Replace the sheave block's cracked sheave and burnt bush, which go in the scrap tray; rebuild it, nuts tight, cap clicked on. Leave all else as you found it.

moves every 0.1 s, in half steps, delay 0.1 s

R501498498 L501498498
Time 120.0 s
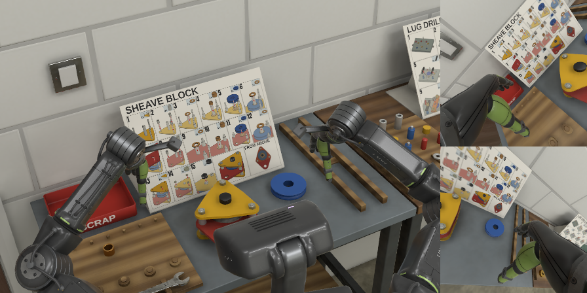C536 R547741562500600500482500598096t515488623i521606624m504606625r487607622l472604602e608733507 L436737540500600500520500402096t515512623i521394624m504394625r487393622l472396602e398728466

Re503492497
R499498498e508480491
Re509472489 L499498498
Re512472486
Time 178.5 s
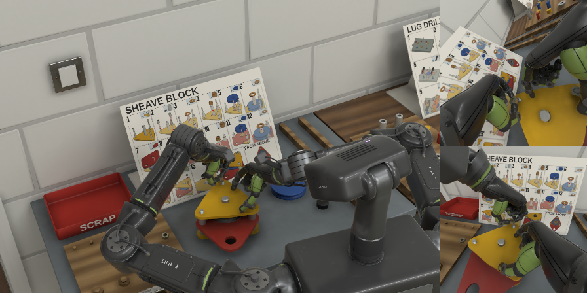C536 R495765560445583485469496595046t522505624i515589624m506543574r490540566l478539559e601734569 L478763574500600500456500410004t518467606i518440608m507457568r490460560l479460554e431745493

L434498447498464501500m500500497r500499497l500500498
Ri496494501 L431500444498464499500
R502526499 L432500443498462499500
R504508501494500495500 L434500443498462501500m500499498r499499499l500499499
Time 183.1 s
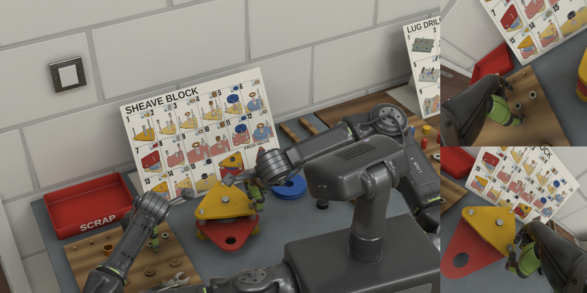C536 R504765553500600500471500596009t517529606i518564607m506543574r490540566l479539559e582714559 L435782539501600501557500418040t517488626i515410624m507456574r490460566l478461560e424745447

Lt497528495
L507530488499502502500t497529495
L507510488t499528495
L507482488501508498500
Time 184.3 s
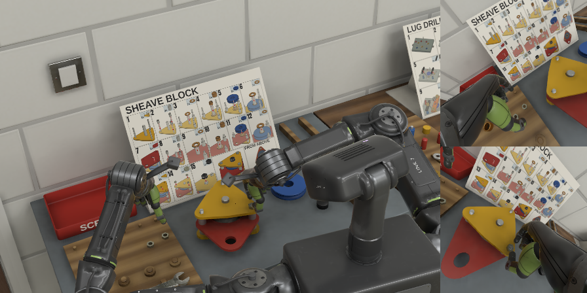C536 R504765553500600500471500596010t517529606i518565607m506543575r490540566l479539559e582714559 L447758543529596502526494404047t515496623i515411624m507456574r490460566l478461560e423743452

R501476498 L595500544507528475500e499510551
R503470497 L591502543507528475500e501508552
R504490499 L581508540508526477500t501500500e504516547
R504512499 L566518530507520481500
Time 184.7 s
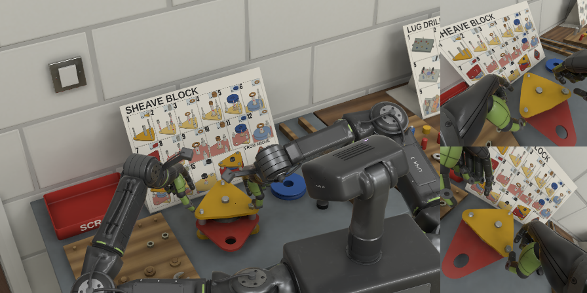C536 R504761552500600500471500596010t517529606i518565607m506543575r490540566l479539559e582712559 L466757553546589499504496400047t515496623i515411624m507456574r490460566l478461560e423745464

R502520499 L539522517505512488500
R501516498 L514520506502506493500
R501506498 L504510499
hold
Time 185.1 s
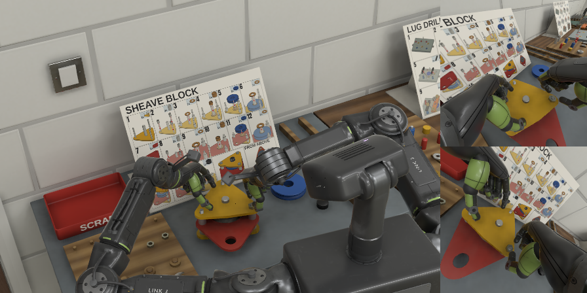C536 R504764553500600500471500596010t517529606i518565607m506543575r490540566l479539559e582714559 L476762558554584496493499400047t515496623i515411624m507456574r490460566l478461560e424749469

hold
hold
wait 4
L503496497
R503496497 L505494496
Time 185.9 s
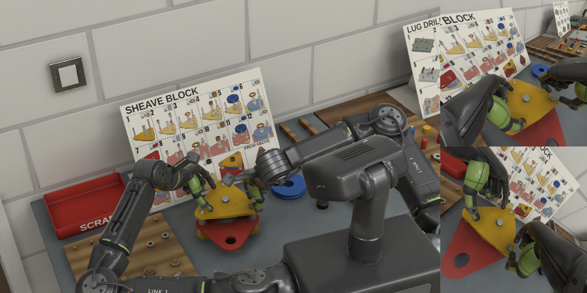C536 R504765553500600500471500596010t517529606i518565607m506543575r490540566l479539559e582714559 L476762557554584496493500400047t515496623i515411624m507456574r490460566l478461560e424749469

L505494496
hold
R504498499
hold
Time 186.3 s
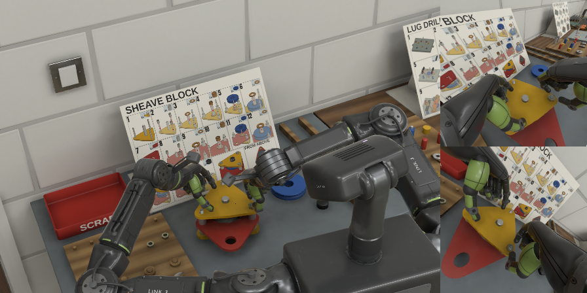C536 R504764552500600500471500596010t517529606i518565607m506543575r490540566l479539559e582714559 L476762557554584496493500400047t515496623i515411624m507456574r490460566l478461560e424749468

L502504499
L501516498
L501524498
L503520497
L503514497
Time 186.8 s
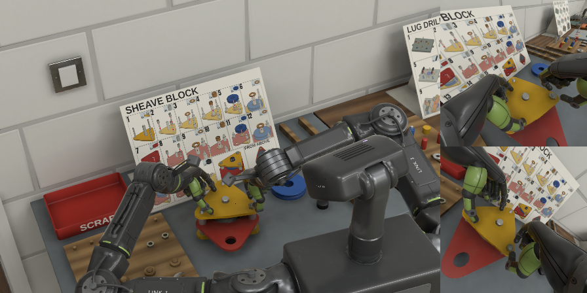C536 R504764552500600500471500596010t517529606i518565607m506543575r490540566l479539559e582714559 L476765557555584496493500400047t515496623i515411624m507456574r490460566l478461560e424750467

L504520499t497500500
L504524499t496500500i499500500
L506528498
L506528498t494500500
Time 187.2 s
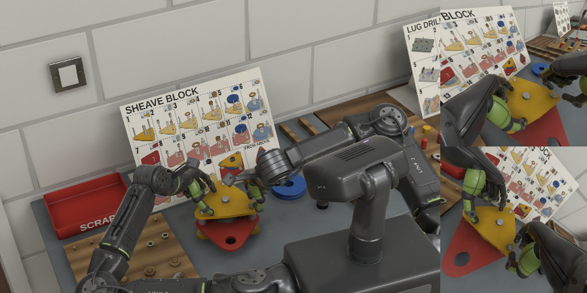C536 R504764552500600500471500596010t517529606i518565607m506543575r490540566l479539559e582714559 L475765557555584497493501400047t518496623i516411624m507456574r490460566l478461560e423750467

R501500502 Li497499500
Lt493500500
Lt492500500
hold
R501502502 L506530498t491500500i496499500
R497508505 L506532498t490500500
R498514507 L506534498
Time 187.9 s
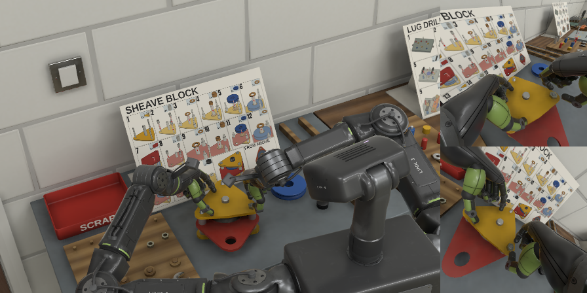C536 R504765552500600500471500596010t517529606i518565607m506543575r490540566l479539559e582714559 L476765557555583497493501400047t518496623i516411624m507456574r490460566l478461560e423750467

R499518504 Lt490501500
R506516505 Lt491501500i496499500
R519508509 Lt492501500
R523502506 Lt493501500
